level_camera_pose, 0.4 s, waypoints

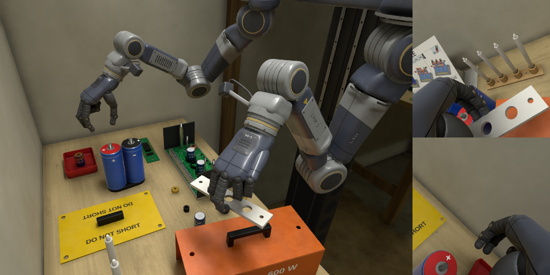R -294 391 720, -1 100 0, -81 -1 -59, 46, tips 15 16 125, 24 77 125, 7 77 125, -10 40 66, -22 39 59. L 53 368 398, 0 100 0, 65 0 76, 30, tips 15 -23 124, 24 -68 126, 7 -68 125, -10 -43 56, -22 -42 51. Base. Camera 611, 1 51 86, 100 -3 0
R426598430499600500419499441046t500500500i500500500m500500500r500500500l500500500 L513592349500600500565500576030t500500500i500500500m500500500r500500500l500500500 B500500500

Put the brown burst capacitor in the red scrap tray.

R458599410500600500430500429046i500499500 L513592349500600500565500576016t503474492i497514496m499512496l501500500
